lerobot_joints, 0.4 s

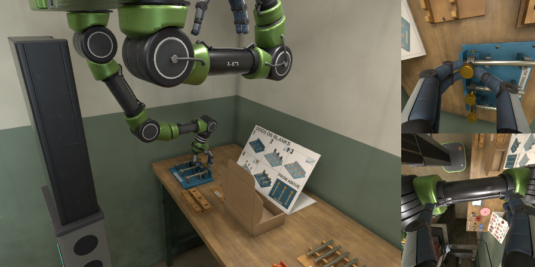R joints 0 78 130 0 112 0, 261 -219 1630, 0 0 -100, 100 0 0, 126, tips 0 -75 146, 12 74 147, -12 74 147. L joints 0 18 69 -9 -111 -20, 563 225 941, 23 -8 -97, -92 31 -25, 16, tips 0 18 145, 12 -16 146, -12 -15 146. Torso joints 835. Base. Camera -189 -737 1642, 55 74 -39, 80 -60 0
{"right_j1.pos": -0.3, "right_j2.pos": 77.9, "right_j3.pos": 130.4, "right_j4.pos": -0.3, "right_j5.pos": 111.9, "right_j6.pos": 0.1, "right_grip.pos": 100, "right_thumb_x.pos": 0.0, "right_thumb_y.pos": -74.8, "right_thumb_z.pos": 145.6, "right_index_x.pos": 11.5, "right_index_y.pos": 73.6, "right_index_z.pos": 146.7, "right_middle_x.pos": -11.5, "right_middle_y.pos": 73.6, "right_middle_z.pos": 146.7, "left_j1.pos": 0.1, "left_j2.pos": 18.3, "left_j3.pos": 68.7, "left_j4.pos": -8.5, "left_j5.pos": -111.1, "left_j6.pos": -20.4, "left_grip.pos": 13, "left_thumb_x.pos": 0.0, "left_thumb_y.pos": 17.9, "left_thumb_z.pos": 144.7, "left_index_x.pos": 11.5, "left_index_y.pos": -16.0, "left_index_z.pos": 146.3, "left_middle_x.pos": -11.5, "left_middle_y.pos": -15.0, "left_middle_z.pos": 146.4, "t1.pos": 834.9, "forward.pos": 0.0, "left.pos": 0.0, "turn_left.pos": 0.0}

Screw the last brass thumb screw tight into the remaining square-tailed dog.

{"right_j1.pos": -0.3, "right_j2.pos": 77.9, "right_j3.pos": 130.5, "right_j4.pos": -0.2, "right_j5.pos": 111.9, "right_j6.pos": 0.1, "right_grip.pos": 100, "right_thumb_x.pos": 0.0, "right_thumb_y.pos": -74.8, "right_thumb_z.pos": 145.6, "right_index_x.pos": 11.5, "right_index_y.pos": 73.6, "right_index_z.pos": 146.8, "right_middle_x.pos": -11.5, "right_middle_y.pos": 73.6, "right_middle_z.pos": 146.8, "left_j1.pos": -1.0, "left_j2.pos": 16.8, "left_j3.pos": 70.8, "left_j4.pos": -25.7, "left_j5.pos": -92.1, "left_j6.pos": -80.3, "left_grip.pos": 1, "left_thumb_x.pos": 0.0, "left_thumb_y.pos": 3.9, "left_thumb_z.pos": 139.1, "left_index_x.pos": 11.5, "left_index_y.pos": -4.9, "left_index_z.pos": 142.1, "left_middle_x.pos": -11.5, "left_middle_y.pos": -3.8, "left_middle_z.pos": 142.5, "t1.pos": 835.0, "forward.pos": 0.1, "left.pos": 0.0, "turn_left.pos": 0.0}
